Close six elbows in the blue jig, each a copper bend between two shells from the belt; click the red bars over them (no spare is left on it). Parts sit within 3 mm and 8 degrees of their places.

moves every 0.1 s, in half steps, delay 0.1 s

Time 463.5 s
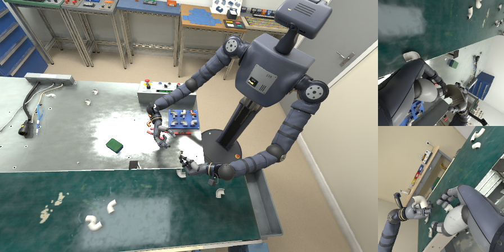C557 R500685341586500448450522416041t515519624i524575626m506575625r490540566l479540559e529679442 L517687320425492566539415534000t515460624i516448626m506457569r490459561l479460555e637677328

R487484467489506494500
R493494488495504498500
hold
R500500500
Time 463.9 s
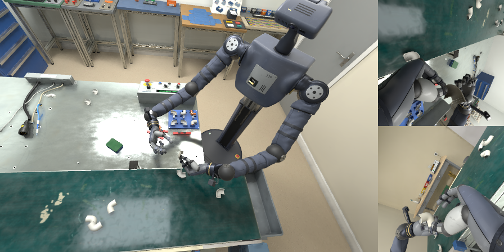C557 R497681333583489446448515416041t515519624i524575626m506575625r490540566l479540559e529675431 L517687320425492566539415534000t515460624i516448626m506457569r490459561l479460555e637677328

R500500500
R504500499
R520500490500502500500 L496500506499498498500t501495499i501505499m500499500
R537498481 L490498513501496497500l500500501
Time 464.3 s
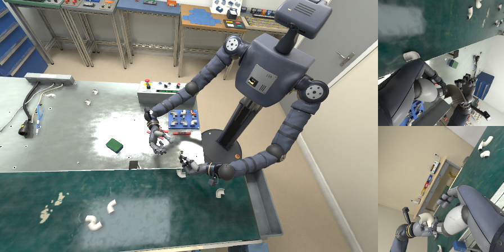C557 R497681332583489446447515416041t515519624i524575626m506575625r490540566l479540559e529676431 L517687320425492566539415534000t515460624i516448626m506457569r490459561l479460555e637677328

R536498481501502502500 L479496522501496497500t501496499
R523498487 L472498526m500500501
R514498492 L473498524r500500501
R509500494t500505500i500495500m500496500 L481498516i500504499
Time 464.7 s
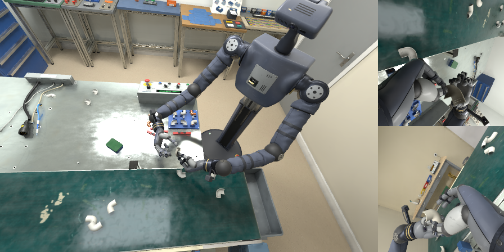C557 R504680329582490444446515417041t515519624i524575626m506575625r490540566l479540559e533679432 L512687324424493564537414535000t515461625i517448626m506456569r490459561l479460555e634676330

Ri500494500m500490500 L487498510
R504500499t500505500i500494500m501495500 L493498505
Rt500505500i500494500m501495500 L497498503
Rt500504500m500497500
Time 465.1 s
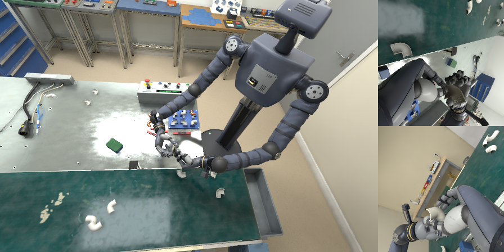C557 R505680328582490444446515417030t515524624i524569626m506567625r490540566l479540559e534680432 L509687327423493564537414535000t515461625i517448626m506456569r490459562l479460556e631676331

Rt500501500i500499500m500499500
Rt500502499i499499499r500500499l500500499
Rt500504499i499497499m500498499r500500498l500500498
L500500500
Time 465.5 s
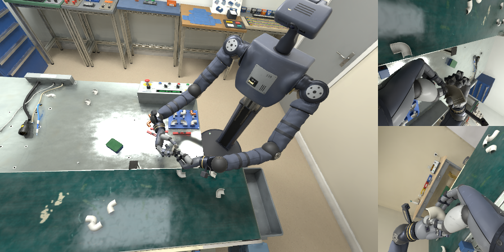C557 R505680328582490444446515417025t515526625i524566625m506566625r490540565l479540559e534680432 L509687327423493564537414535000t515461625i516448626m506456569r490459562l479460556e631676331

Rr500501498
Rm500499500l500500499
Lt500497499i500503499
Lt500499500i500501500
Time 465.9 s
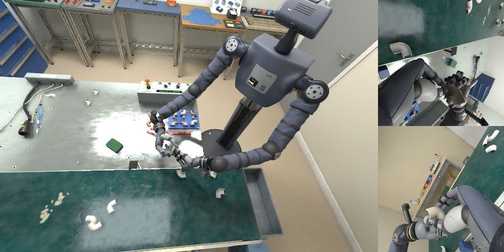C557 R505680328582490444446515417023t515527624i523564625m506564625r490541563l479540557e534680432 L509687327423493564537414535000t515461625i516448626m506456569r490459562l479460556e631676331

Lt500501500i500499500
Lt500502500i499498500
Lt500503500i499497500
Lt500504500i499496500
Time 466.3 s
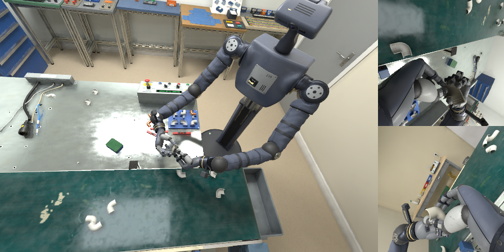C557 R505680328582490444446515417022t515527624i523564625m506564625r490541563l479540557e534680432 L509687327423493564537414535000t515463625i516446626m506456569r490459562l479460556e631676331

Lt500501500
Li500497500m500500502r500500502l500500502
R500498500 Li500499500
R498498501 L504500499m500500502r500500502
R493500505 L507500495m500500502r500500502l500500501
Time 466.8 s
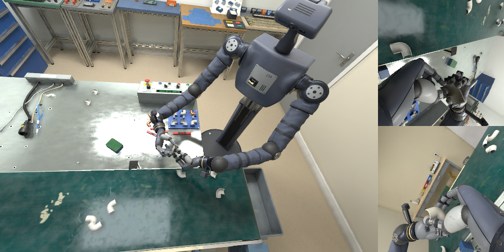C557 R505680328582490444446515417022t515527624i523564625m506564625r490541563l479540557e534680432 L509687327423493564537414535000t515464625i516442626m506456571r490459563l478460557e631676331

R483502511 L514502488m500500502
R475502519 L522502480m500500502l500500501
R468504523 L531502475r500501501
R466502527 L536502471500502500500t500503500i499497500l501501501
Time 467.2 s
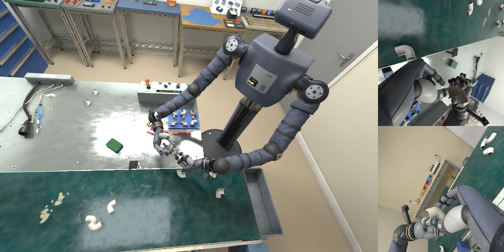C557 R502681330582490444446515417022t515527624i523564625m506564625r490541563l479540557e533679432 L512687324423493564537414535000t515464625i516442626m506456573r490459565l478460558e634676330

R482498529503500503500 L531500475499506496500e519488477
R505494533507500508500 L522494480493514492500
R522486554510500515500 L526486474485528484500
R530480581513500521500 L539482463478540477500
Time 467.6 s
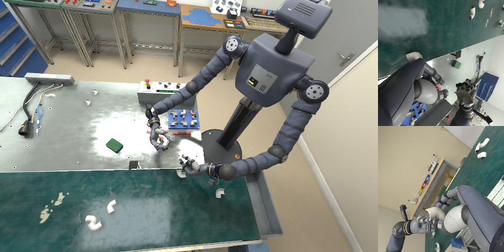C557 R498681337583494444445516418022t515527624i523564625m506564625r490541563l479540557e531678437 L518687319427497568536414535004t515467625i515440626m506456574r490460566l479461559e638674326

R541480602518498527500 L550480452468550474500
R548484614521498530500 L558482446462558474500
R552488617522498532500 L560484446458560476500
R552490617522496532500 L558486446455560479500
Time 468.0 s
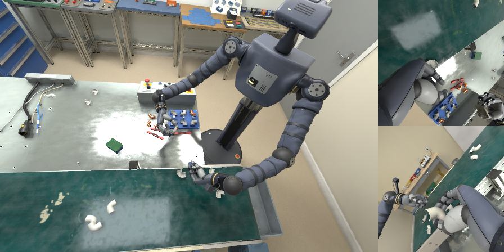C557 R506678358581518444442516420022t515527624i523564625m506564625r490541563l479540557e533682463 L530684310457525587534416541004t515467625i515440626m506456574r490460566l479461559e632658314

R552492617521496530500 L559490448453560485500
R552494617521498530500 L560496450453560491500
R552494617522498532500 L560508452453560495500
R552494619522496532500 L560516456451560501500
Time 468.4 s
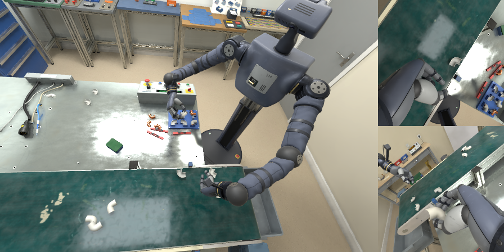C557 R517677384574546450439514422022t515527624i523564625m506564625r490541563l479540557e537675493 L545684298501558581546427551004t515467625i515440626m506456574r490460566l479461559e627644309

R553494616522496532500 L555530460451560507500
R553500615522496532500e585462587 L552544464452560511500
R549520612522498532500e609480568 L548554470455560516500
R546544604522498532500 L542560476459558521500e580528489
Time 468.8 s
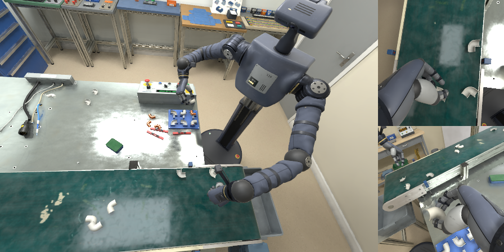C557 R528677410559570461437511423022t515527624i523564625m506564625r490541563l479540557e551664516 L558691287529583547572449547004t515467625i515440626m506456574r490460566l479461559e636645306

R538574584522498532500 L536560483465552521500e578526495
R530600563523498532500t501503500 L531554485470544521500
R521616546523498532500 L520540490481532516500
R515622533522498534500 L512524493489520511500
